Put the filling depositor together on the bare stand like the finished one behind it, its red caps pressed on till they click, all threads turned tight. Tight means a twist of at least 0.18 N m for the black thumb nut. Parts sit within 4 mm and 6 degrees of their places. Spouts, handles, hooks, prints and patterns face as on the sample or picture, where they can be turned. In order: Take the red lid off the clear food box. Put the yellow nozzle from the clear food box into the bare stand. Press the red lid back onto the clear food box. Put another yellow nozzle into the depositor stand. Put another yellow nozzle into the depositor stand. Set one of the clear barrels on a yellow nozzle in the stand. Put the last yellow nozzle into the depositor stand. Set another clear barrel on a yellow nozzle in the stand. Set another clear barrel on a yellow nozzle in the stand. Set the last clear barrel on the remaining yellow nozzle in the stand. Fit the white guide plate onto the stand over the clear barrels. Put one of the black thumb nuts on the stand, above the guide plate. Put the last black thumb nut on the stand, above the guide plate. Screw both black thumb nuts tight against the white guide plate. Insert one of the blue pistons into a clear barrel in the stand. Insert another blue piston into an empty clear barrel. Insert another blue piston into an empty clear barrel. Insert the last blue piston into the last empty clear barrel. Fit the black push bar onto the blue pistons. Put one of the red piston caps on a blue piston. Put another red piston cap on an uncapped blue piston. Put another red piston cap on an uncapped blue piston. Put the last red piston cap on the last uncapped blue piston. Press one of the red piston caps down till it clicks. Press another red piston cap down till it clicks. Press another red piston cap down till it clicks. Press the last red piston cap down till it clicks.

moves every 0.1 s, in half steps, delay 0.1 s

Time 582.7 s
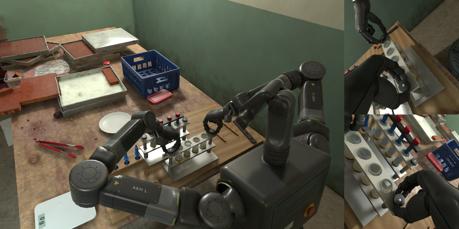C538 R550679446500600499420500561023t514528624i524565626m506566625r490540566l478539560e643609454 L500680415500600500408500461021t514471624i524435625m506436624r490457556l478458551e448627337

R499498498502618499500e366452489 L503498497500618500500e532506602
R499498498501620497500t503506499 L503498497498618501500
R502498499501620497500i500497500e375474479 L503498497499618503500
R501498497501614497500m500498500 L503498497499614503500t502486497i499506499m500504499
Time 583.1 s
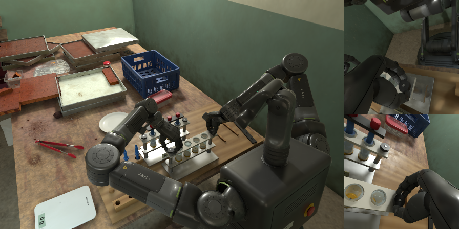C538 R550679446499600499485500599022t515528625i523565625m506565625r490540566l478539560e620600453 L500680415501600500407501537020t514471624i523436625m505437624r490457556l478458551e453629356

R501498497501578497500t503507499 L503496497499580503500t502487497i500505499e534496557
R499498498501536497500 Lt501488497i500504499m501503499
Rt503507498 L500498496t500491498i500503500m501501500
R501498497 Lt500493499i500501500m501500500
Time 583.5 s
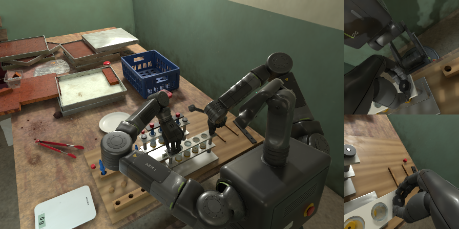C538 R550679446500600500538500592022t515527625i524565626m506565626r490540566l478539560e606599450 L500679415501600500440501580020t515472624i524436625m506438625r490457556l478458551e459629367

Rt504508498i500498499m500498499 Lt500495499m500499500r500501501l501500501
Rt503503499i500502499m500503499 Lt500497499r500500501l500500501
Rt503500499i499506499m500506499 L499498498501500502500t500499500i500501500m500501500r500500499l499500500
Rt503499499i499507499m500507499 Lt501500500i500499500m500500499r500499499l500500499
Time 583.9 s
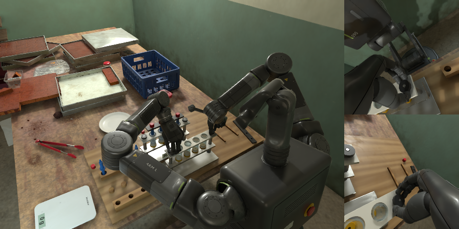C538 R550679446500600500539500592023t515528624i524565625m506566625r490540566l478539560e605599450 L500679415501600500440501580022t515473625i524436625m506436625r490457556l478458551e459629367

Rt502498499i500505500m500504500 Lt500501500i500498500m500499500
Rt501498500i500502501 Lt500502500i500497500m500498500
Rt499497501 Lt500502500i500497500m500497500
Rt498497501i500499500 L501498497t500504500i500495500m500493500r500501502l501501503
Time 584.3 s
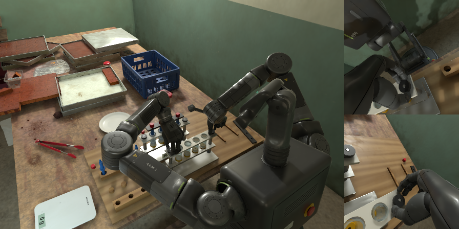C538 R550679446500600500539500592031t518526623i523572625m506572625r490540566l478539560e605599450 L500679415500600500440500580026t515475625i524434625m506436625r490456556l478458551e459629367

Rt497498501 Lt500502500r500503504l500501503
Lr500502504l501502506
Rt499499500 Lr500502506l500501504
R502496499500494500500 L502496499500492500500r500501505l500500503
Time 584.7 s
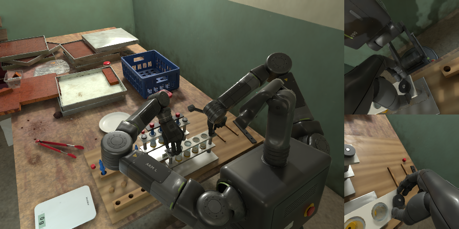C538 R550679446500600500539500592034t515523625i523571625m506572625r490540566l478539560e605599450 L500679414500600500440500580034t515478625i524429625m506429625r490459559l478460554e459629367

R502492499500478500500 L502492499500478500500r500500504l500500502
R502490499498452501500 L501490497500450500500r500500502
R502492499498418501500e574502513 L501492497500418500500r500500502e467496440
R502496499501396502500e601512516 L501496497500392500500l501500501e461494417
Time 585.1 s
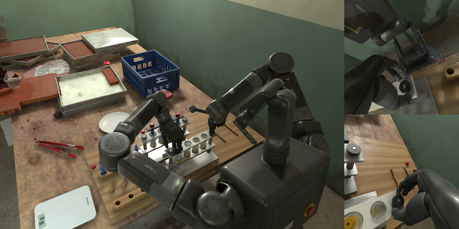C538 R550679446500600500524500597034t515522624i523571625m506572625r490540566l478539560e609599451 L500679415500600500428500569034t515478625i524429625m506429625r490460565l478460558e457629364

R501496497501384502500 L502496499500380500500
R503498497500384500500e625544517 L502498499502380499500e466492399
R502498499500386500500 L500498500502382499500l500501501
R502498499501392502500e606540497 L502498499502388499500e486478408
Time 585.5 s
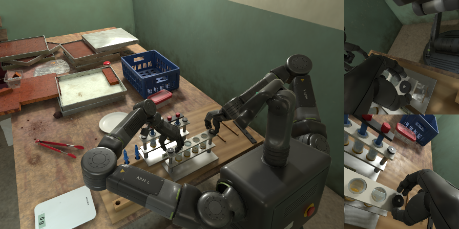C538 R550678446501600500443501582034t515522624i523571625m506572625r490540566l478539560e636606455 L500678415500600500401500489034t515478625i524429625m506429625r490460566l479460559e448627342

R502498499499402503500 L502498499502398499500
R502496499499412503500e556526493 L502496499502410499500e505456443
R500498500500418500500 L501498497502416499500
R501498502501422502500 L501496497500420500500
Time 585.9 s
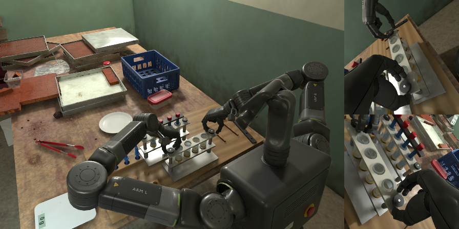C538 R550678445501600500407501537034t515522624i523571625m506572625r490540566l478539560e648611454 L500678415500600500425500434034t515478625i524429625m506429625r490460566l479461560e448622331

R500498500501426502500e513564519 L501498497499422498500e516452486
R500498500501426502500e501582526 L502498499499424498500e513464501
R502500499500422500500e486586528 L502500499500422500500e504492514
R502500499500422500500e472578526 L500498500500420500500e495520528
